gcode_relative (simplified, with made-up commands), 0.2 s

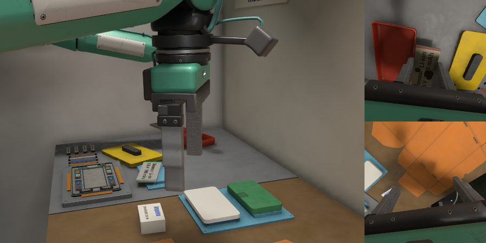R 530 11 194, 0 0 -100, 0 -100 0, 110. L 355 647 72, 0 0 -100, -67 -74 0, 46. Base. Camera 622 -423 353, -21 95 -24, 98 21 -3

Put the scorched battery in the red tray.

T2 G91 G1 X31.8 Y31.8 Z-6.8 A0.0 B0.0 C0.0 S39.8
